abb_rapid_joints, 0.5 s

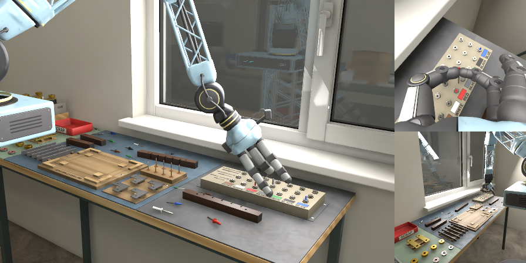R joints 29 47 -14 117 23 -23 94, 579 -533 89, 31 -61 -73, -89 -46 0, 0, tips 0 -13 158, 30 95 176, 0 7 160, -30 95 176. Torso joints 513. Camera -449 -945 509, 80 53 -27, 55 -83 2
MoveAbsJ [28.5,46.9,-13.9,116.8,22.9,-23.1,93.8], vmax, fine, tool0;
g_MoveTo 0.0;
Set_thumb [0.0,-12.7,157.6];
Set_index [30.3,94.9,176.0];
Set_middle [0.0,6.8,159.8];
Set_ring [-30.3,95.1,176.2];
Set_torso [513.3];

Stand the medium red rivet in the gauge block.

MoveAbsJ [18.5,55.4,-16.7,118.1,32.4,-48.2,91.6], vmax, fine, tool0;
Set_thumb [0.0,-8.8,155.1];
Set_index [30.3,94.6,176.1];
Set_middle [0.0,0.7,156.2];
Set_ring [-30.3,94.9,176.3];
